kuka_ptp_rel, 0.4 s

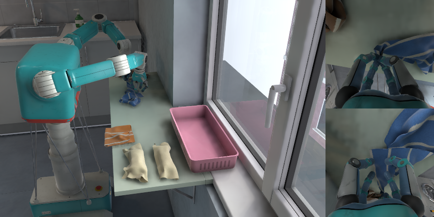R joints 106 9 -90 62 114 -67 -84, 463 128 43, -6 23 -97, -89 43 16, 35, tips 0 -24 123, 24 0 123, 0 24 123, -25 0 123. L joints 102 76 -98 124 -80 71 36, 394 270 58, -1 0 -100, 88 -47 -1, 0, tips 0 3 121, 9 0 122, 0 -5 123, -6 0 124. Torso joints 303. Base. Camera 376 -1494 768, 12 88 -47, 99 -14 -1

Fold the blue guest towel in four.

R: PTP_REL {A1 -0.34, A2 -0.09, A3 -0.04, A4 -0.10, A5 -0.16, A6 0.17, A7 -0.13}
